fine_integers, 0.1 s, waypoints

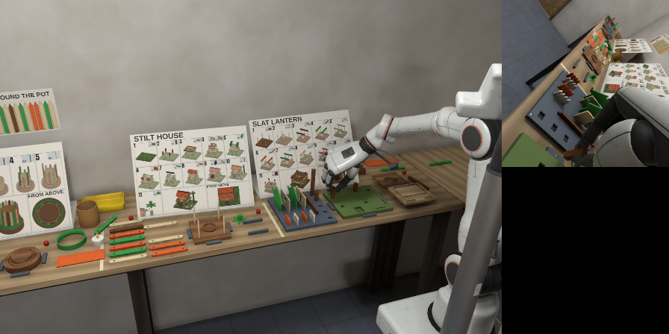R 598 131 84, 35 0 -94, 6 100 2, 0, tips 21 51 177, 23 80 179, 9 62 95, -14 58 85, -31 57 77. Base. Camera -592 793 871, 85 -25 -46, -29 -96 -1
59755,13078,8409,926,27812,164,0,2087,5093,17686,2266,7980,17883,881,6247,9521,-1400,5831,8461,-3063,5739,7674,0,0,0

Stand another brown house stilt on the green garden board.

59563,9902,7966,923,27878,105,0,2205,5797,17560,2430,7365,17714,886,6239,9377,-1485,5979,8323,-3051,5730,7610,-34,-31,-2
